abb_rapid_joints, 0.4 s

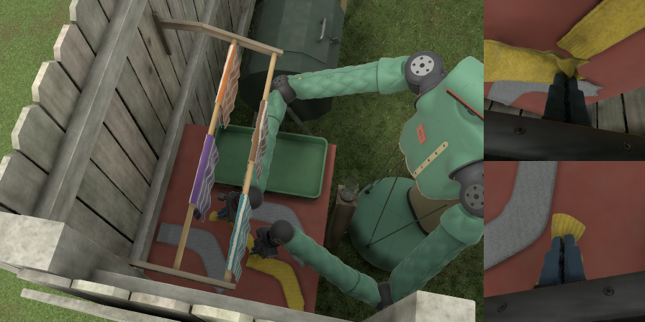R joints 67 26 -75 94 -150 83 74, 928 -36 91, 64 -10 -76, -15 -99 0, 3. L joints 35 22 -32 109 22 -100 35, 831 140 93, 50 -2 -86, 3 100 0, 3. Torso joints 730. Base. Camera 842 547 1820, -3 -41 -91, -97 24 -8
T_ROB_R: MoveAbsJ [66.5,26.0,-75.2,93.7,-149.7,82.9,73.5], vmax, fine, tool0;
T_ROB_R: g_MoveTo 3.0;
T_ROB_L: MoveAbsJ [35.4,21.9,-31.6,108.8,22.3,-99.5,34.7], vmax, fine, tool0;
T_ROB_L: g_MoveTo 2.9;
Set_torso [729.7];
Set_base [0.0,0.0,0.0];

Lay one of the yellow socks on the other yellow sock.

T_ROB_R: MoveAbsJ [66.1,20.2,-76.8,96.3,-152.3,91.2,81.3], vmax, fine, tool0;
T_ROB_R: g_MoveTo 0.5;
T_ROB_L: MoveAbsJ [30.1,29.3,-26.3,115.7,28.2,-98.7,30.9], vmax, fine, tool0;
T_ROB_L: g_MoveTo 0.2;
Set_base [0.1,0.0,0.0];
